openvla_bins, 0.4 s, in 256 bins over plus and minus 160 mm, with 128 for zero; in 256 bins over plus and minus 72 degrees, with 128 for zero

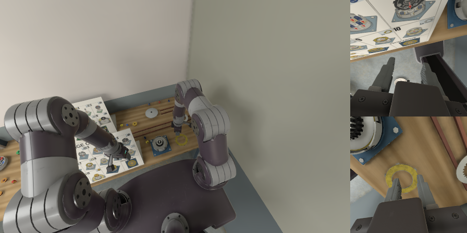R 20 112 922, -1 57 82, 9 -82 57, 34. L -292 233 702, 0 57 82, 100 7 -5, 54. Base. Camera 1755, 0 -57 -82

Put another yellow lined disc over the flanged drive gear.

150 126 137 128 127 126 92 128 128 128 128 128 128 148 128 128 128
